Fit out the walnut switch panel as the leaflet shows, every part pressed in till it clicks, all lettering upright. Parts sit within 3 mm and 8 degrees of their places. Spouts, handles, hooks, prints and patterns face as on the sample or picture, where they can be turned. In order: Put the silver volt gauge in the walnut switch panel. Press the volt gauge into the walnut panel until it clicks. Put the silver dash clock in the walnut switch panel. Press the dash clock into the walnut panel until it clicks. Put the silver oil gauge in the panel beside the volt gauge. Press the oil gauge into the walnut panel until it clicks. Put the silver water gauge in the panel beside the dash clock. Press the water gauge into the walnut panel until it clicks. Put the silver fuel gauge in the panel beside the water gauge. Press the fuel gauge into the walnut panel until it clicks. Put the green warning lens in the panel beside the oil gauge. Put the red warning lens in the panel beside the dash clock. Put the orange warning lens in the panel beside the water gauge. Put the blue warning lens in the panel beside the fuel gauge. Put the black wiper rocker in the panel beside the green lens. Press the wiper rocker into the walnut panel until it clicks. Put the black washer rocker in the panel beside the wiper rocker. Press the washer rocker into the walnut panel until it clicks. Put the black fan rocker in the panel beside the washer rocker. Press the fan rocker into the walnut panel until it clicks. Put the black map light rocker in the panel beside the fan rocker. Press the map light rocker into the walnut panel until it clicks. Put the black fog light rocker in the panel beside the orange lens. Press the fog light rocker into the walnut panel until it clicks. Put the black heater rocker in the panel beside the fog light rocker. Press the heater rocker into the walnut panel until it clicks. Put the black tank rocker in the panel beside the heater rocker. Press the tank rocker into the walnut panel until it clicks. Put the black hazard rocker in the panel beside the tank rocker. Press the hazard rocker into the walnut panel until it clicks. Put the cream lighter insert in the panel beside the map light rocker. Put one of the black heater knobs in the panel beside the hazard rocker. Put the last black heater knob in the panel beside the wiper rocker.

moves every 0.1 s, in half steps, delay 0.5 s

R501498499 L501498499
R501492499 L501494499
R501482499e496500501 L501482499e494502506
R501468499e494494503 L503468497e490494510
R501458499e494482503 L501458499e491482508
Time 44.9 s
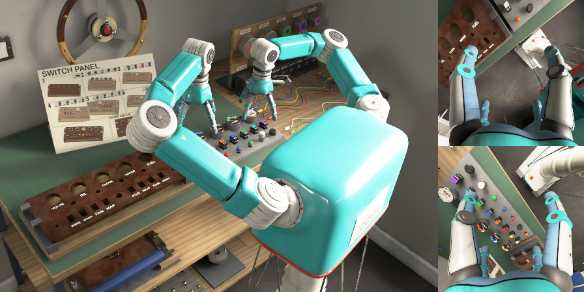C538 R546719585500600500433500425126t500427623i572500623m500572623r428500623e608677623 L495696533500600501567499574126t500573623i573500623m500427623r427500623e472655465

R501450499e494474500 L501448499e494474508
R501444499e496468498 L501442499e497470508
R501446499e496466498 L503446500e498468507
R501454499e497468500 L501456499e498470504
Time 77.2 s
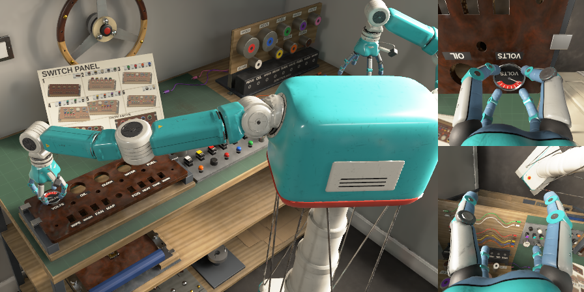C538 R635693610500600500400500491126t500427623i572500623m500572623r428500623e701667600 L388754508501600500493500400058t500534624i536500624m500463625r467500624e457690495

L580498567i499500500
L583500567
L582500569
L582500569
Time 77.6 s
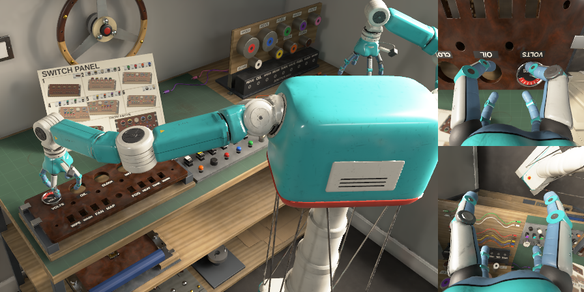C538 R635693610500600500400500491126t500427623i572500623m500572623r428500623e701667600 L398751516501600500493500400069t500540623i541500623m500458623r461500623e460687484

L580498567e494496514
L580498567
L582498566
L580498564
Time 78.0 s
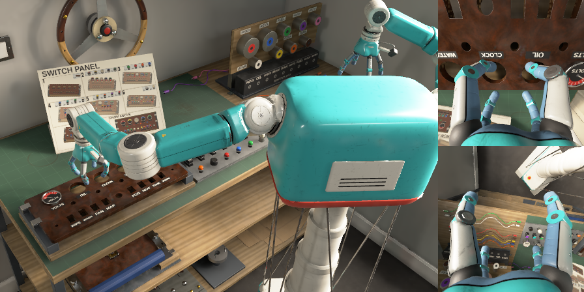C538 R635693610500600500400500491126t500427623i572500623m500572623r428500623e701667600 L415751532501600500493500400067t500540623i540500623m500460623r460500623e462687478

L579498566
L579498566
L580498567
L580498567
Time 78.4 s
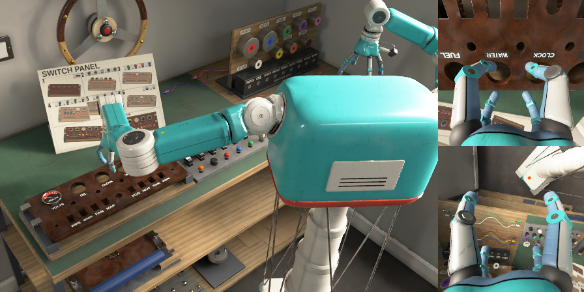C538 R635693610500600500400500491126t500427623i572500623m500572623r428500623e701667600 L433751547501600500493500400067t500540623i540500623m500460623r460500623e461687480

L577498567
L577498567
L579498566
L580500567
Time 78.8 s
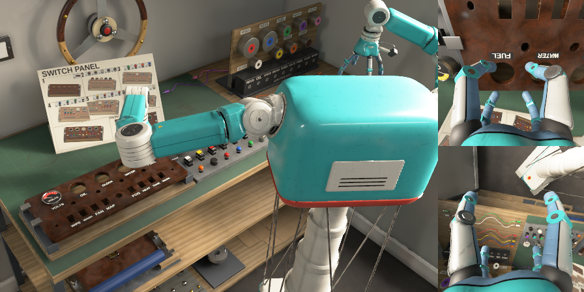C538 R635693610500600500400500491126t500427623i572500623m500572623r428500623e701667600 L451751562501600500493500400067t500540623i540500623m500460623r460500623e458688489

L580500567
L579500569501500501500
L579500569
L580502567
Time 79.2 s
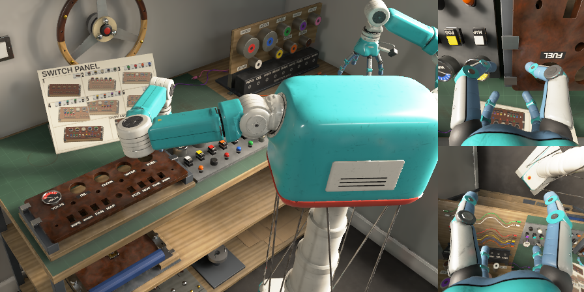C538 R635693610500600500400500491126t500427623i572500623m500572623r428500623e701667600 L468751577501600500493500400067t500540623i540500623m500460623r460500623e457692504

L580502567
L577502567
L580502567e547514585
L579502566e547502582
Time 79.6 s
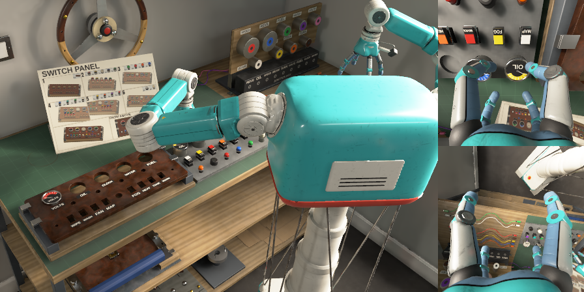C538 R635693610500600500400500491126t500427623i572500623m500572623r428500623e701667600 L486752593500600500493500400067t500540623i540500623m500460623r460500623e460702522

L577502567e556504579
L577502567e563506575
L580500567
L580500567
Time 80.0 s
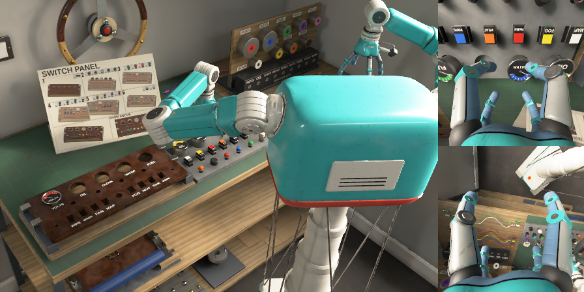C538 R635693610500600500400500491126t500427623i572500623m500572623r428500623e701667600 L504753608500600499493499400067t500540623i540500623m500460623r460500623e469710542

L579502566
L580502567
L577502564
L566506556
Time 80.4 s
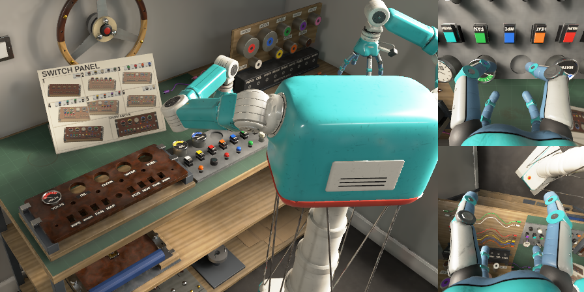C538 R635693610500600500400500491126t500427623i572500623m500572623r428500623e701667600 L521754623500600499493499400067t500540623i540500623m500460623r460500623e482710560

L548510542503500500500
L525508520
hold
L499498499
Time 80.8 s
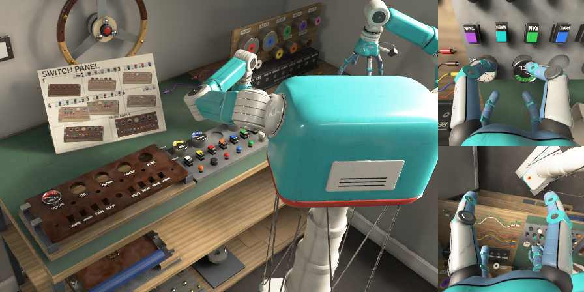C538 R635693610500600500400500491126t500427623i572500623m500572623r428500623e701667600 L539755638500600499493499400067t500540623i540500623m500460623r460500623e499709575

hold
hold
L500498497
hold
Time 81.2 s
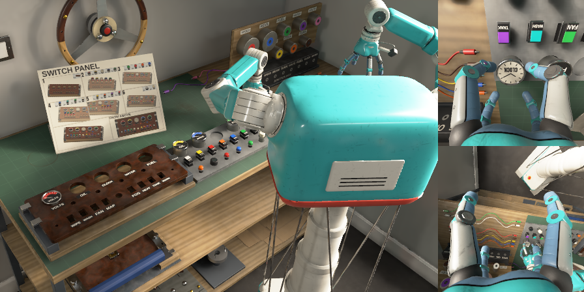C538 R635693610500600500400500491126t500427623i572500623m500572623r428500623e701667600 L548757646500600500493500400067t500540623i540500623m500460623r460500623e513706582

hold
L501506499
L503518494
L503526494
L502526496
L500518497
